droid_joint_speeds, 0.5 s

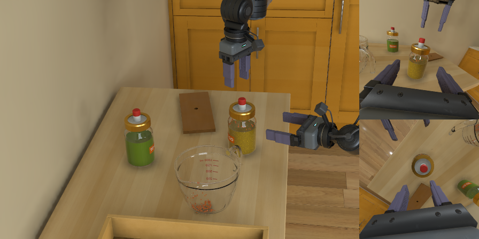R joints -12 12 -38 113 17 -96 93, 287 -86 215, 0 0 -100, 94 33 0, 55. L joints 5 29 -94 60 45 40 -139, 236 55 115, 49 -86 -10, -87 -50 0, 94. Torso joints 756. Base. Camera 1065 1208 1003, -36 -78 -52, -89 44 -5

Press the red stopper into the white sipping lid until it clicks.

[-0.28, 0.01, 0.41, 0.24, -0.14, -0.01, -0.25, 0.03, 0.00, 0.00, 0.00, 0.00, 0.00, 0.00, 0.00, 0.00, 0.000, 0.000, 0.000, 0.000]
